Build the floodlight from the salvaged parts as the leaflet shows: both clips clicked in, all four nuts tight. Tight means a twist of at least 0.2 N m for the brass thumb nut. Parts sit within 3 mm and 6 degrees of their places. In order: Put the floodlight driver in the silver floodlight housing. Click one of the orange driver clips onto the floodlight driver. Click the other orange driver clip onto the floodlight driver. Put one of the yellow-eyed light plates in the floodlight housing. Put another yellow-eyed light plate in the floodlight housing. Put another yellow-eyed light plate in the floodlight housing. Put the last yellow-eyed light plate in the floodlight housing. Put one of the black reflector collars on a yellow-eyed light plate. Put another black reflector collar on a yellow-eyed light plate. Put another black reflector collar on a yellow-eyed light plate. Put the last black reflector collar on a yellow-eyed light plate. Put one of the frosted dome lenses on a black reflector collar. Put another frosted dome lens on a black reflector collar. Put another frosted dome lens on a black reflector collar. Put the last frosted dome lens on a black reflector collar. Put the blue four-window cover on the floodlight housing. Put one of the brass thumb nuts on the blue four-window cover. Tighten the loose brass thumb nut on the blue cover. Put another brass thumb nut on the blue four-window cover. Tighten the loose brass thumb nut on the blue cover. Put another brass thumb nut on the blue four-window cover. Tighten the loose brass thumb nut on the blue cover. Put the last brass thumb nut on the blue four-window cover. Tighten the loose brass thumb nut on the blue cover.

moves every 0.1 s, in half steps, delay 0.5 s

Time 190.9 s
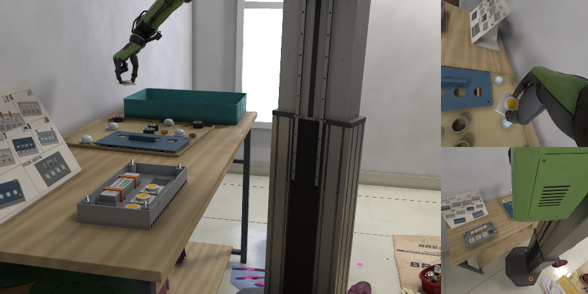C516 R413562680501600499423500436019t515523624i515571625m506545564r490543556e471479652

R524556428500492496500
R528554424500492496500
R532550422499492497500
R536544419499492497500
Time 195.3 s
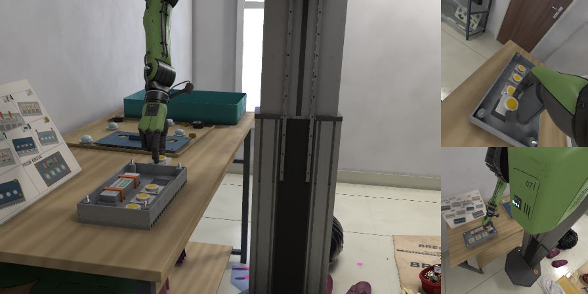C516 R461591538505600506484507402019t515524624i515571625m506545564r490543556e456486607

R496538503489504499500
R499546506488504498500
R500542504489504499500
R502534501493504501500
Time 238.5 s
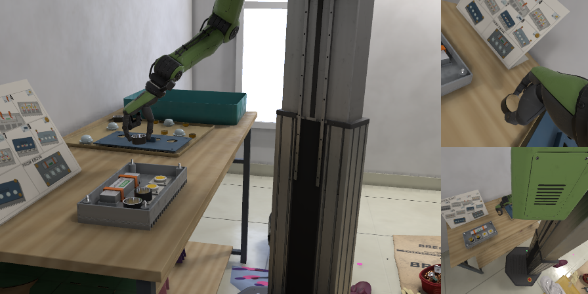C516 R440590582504600500403504476023t515521625i515574625m507545563r490543556e504513644

R526496412498476503500
R529502411499476502500
R529506411499476502500
R527506414499478502500
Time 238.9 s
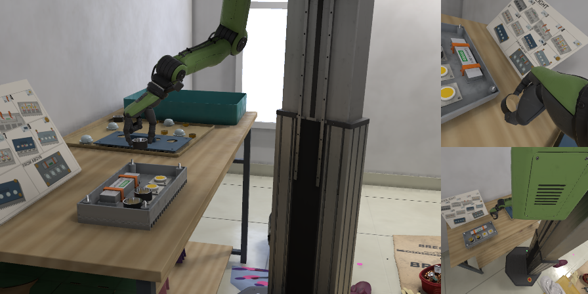C516 R445588563502600499409501459023t515521625i515574625m507545563r490543556e510522631

R527508423500480500500
R526512432500482500500
R522516444501484498500
R519518453503486499500
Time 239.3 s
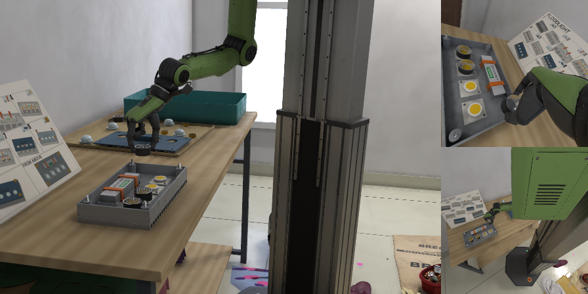C516 R450588544499600498418498443023t515521625i515574625m507545563r490543556e517529616

R517516461503488499500
R514514471500492500500
R508508482500494500500
R505504491
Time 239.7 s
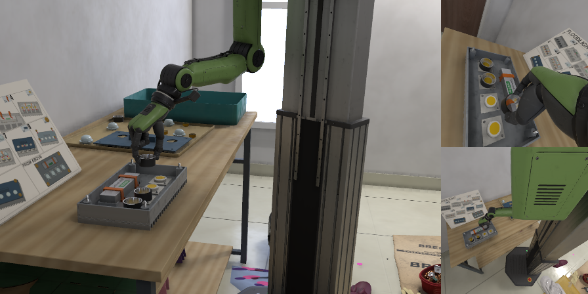C516 R455591530500600499426499432023t515521625i515574625m507545563r490543556e521532602

hold
hold
hold
R500518500
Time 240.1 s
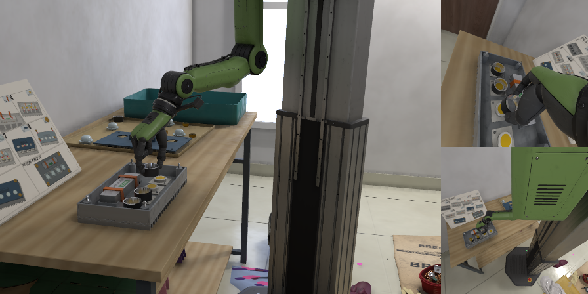C516 R458594524500600500431500427023t515521625i515574625m507545563r490543556e522532596

R503534499
R503536499
R500528500
R500520500
R500514500
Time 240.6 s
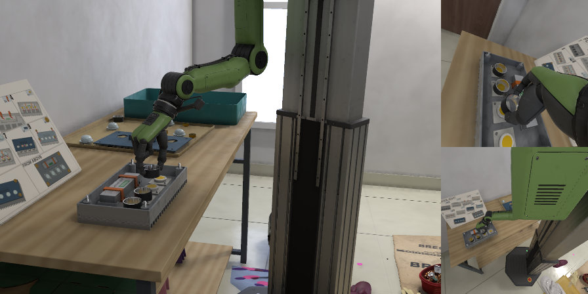C516 R458594523500600500432500427023t515521625i515574625m507545563r490543556e522532595

R500510500
R500508500
hold
hold
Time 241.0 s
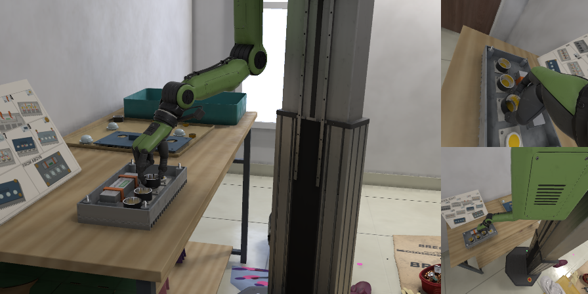C516 R458601523500600500432500427023t515521625i515574625m507545563r490543556e521532594

hold
Rt500505499i500496499
Rt500499500i500499500
Rt500498500i500501500
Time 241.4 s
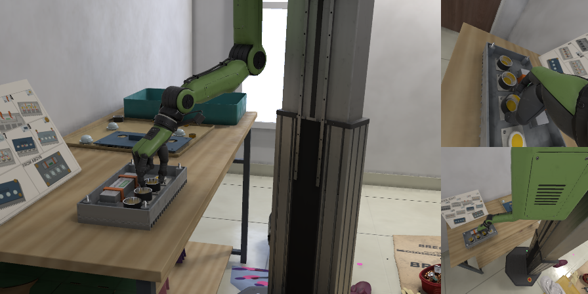C516 R458603523500600500432500427023t515521625i515573625m507545563r490543556e520532594

Rt500497500i500503500
Rt500497500i500504500
Ri500503500
Ri500501500m500499505r500499504
Rm500498507r500499505
R500490500i500499500m500498508r500499505
R500472500m500500506r500499505
R500460500m500501504r500499505
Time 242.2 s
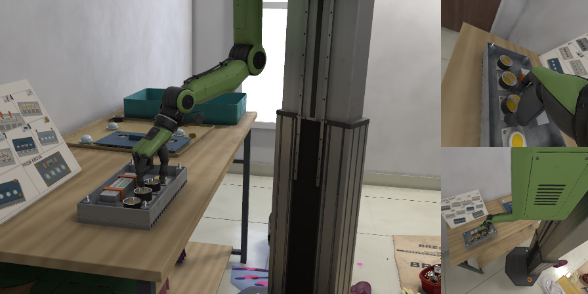C516 R458603523500600500432500427030t515517625i515578625m507545563r490543556e520532594

R500454500
R500456500m500500502
R500460500
R500474500
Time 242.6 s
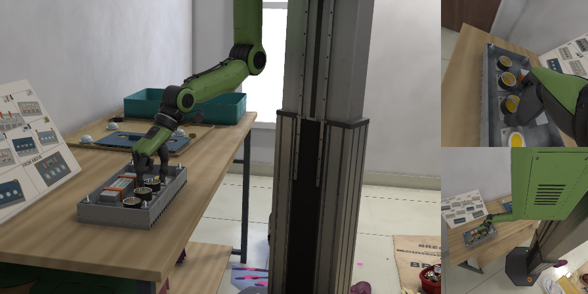C516 R458601523500600500432500427029t515516625i515577625m507543571r490541562e521532594

R500488500
hold
hold
hold
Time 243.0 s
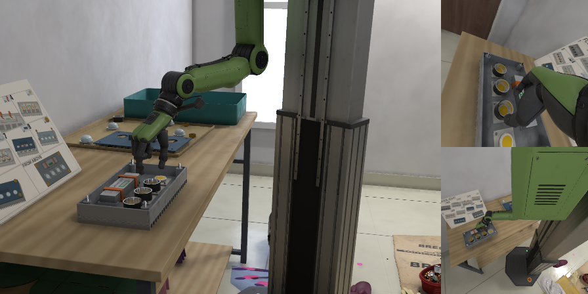C516 R458591523500600500432500427029t515516625i515577625m507543574r490540566e522532596

hold
B500500499
B500500493
B500500481
B500500466
B500500454
B500500443
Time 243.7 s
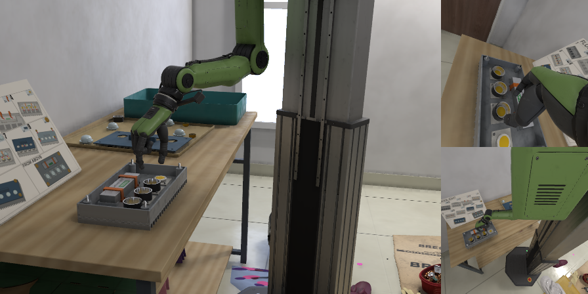C516 R458590523500600500432500427029t515516625i515577625m507543574r490540566e522532596

R501500503 B500500435
B500500428
B500500425
B500500424
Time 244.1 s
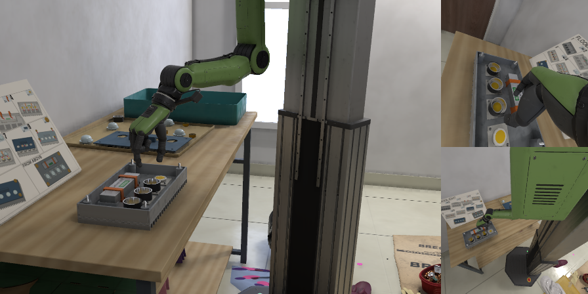C516 R455590530500600500427500432029t515516625i515577625m507543574r490540566e525532599

B500500426
B500500431
B500500437
B500500447
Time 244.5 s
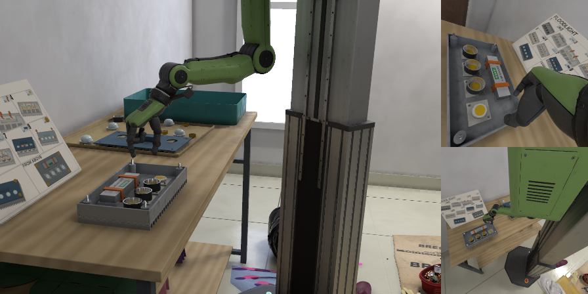C516 R449590552500600500415500448029t515516625i515577625m507543574r490540566e531532606

B500500458
R498500499 B500500470
B500500484
R499500497
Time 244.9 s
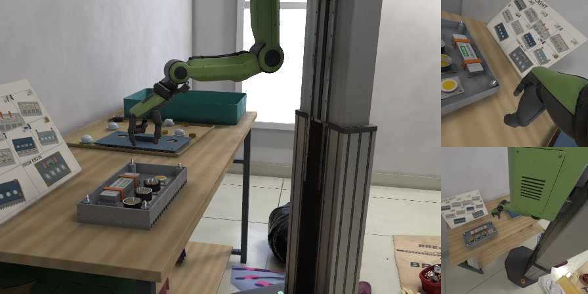C516 R447590576500600500405500467029t515516625i515577625m507543574r490540566e538532611

hold
hold
hold
hold
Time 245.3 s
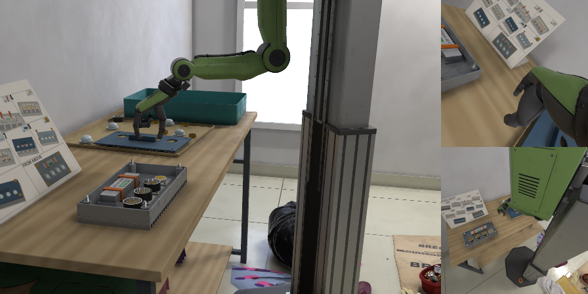C516 R447590589500600500402500479029t515516625i515577625m507543574r490540566e541532613

R490496513500504500500t500498500i500502500
R478490527503506499500
R466484541504510497500
R458480552504514497500
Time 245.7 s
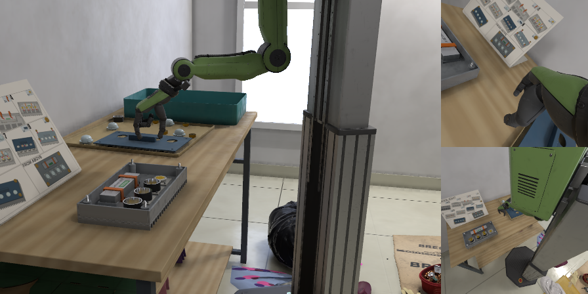C516 R447590589500600500402500479029t515516625i515577625m507543574r490540566e541532612

R452476562505516498500
R449474568505518498500
R448472569505520498500
R449472572507520499500
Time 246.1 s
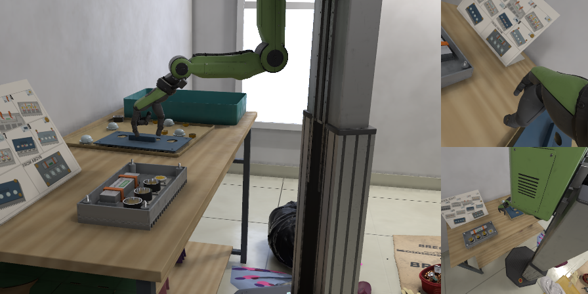C516 R443588594501600501401501483031t515515625i515579625m507543574r490540566e538532616

R449470572507520499500
R451468571507520499500
R451468571507520499500
R453466572507522499500
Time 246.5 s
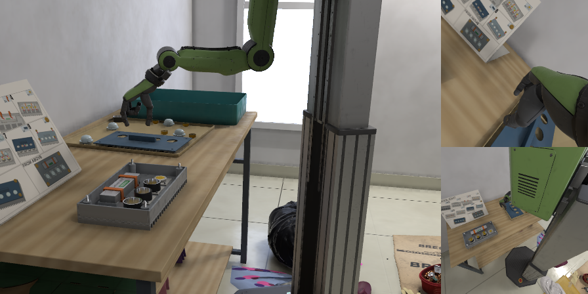C516 R433583608503600505400503496032t515514625i515579625m507543574r490540566e527531625

R455464573505522498500
R455464573507522499500
R458464573507522499500
R459462571505522498500
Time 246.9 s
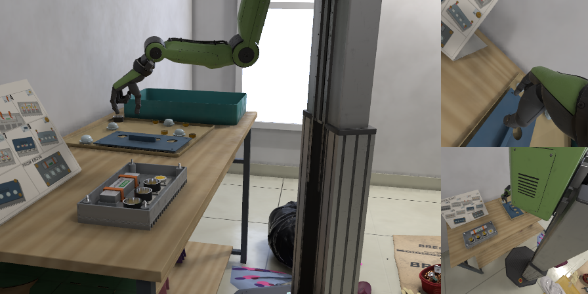C516 R422576623504600509401503511032t515514625i515579625m507543574r490540566e516528633

R460460572504522500500
R464458574504522500500
R466456575504522500500
R467456576504522500500
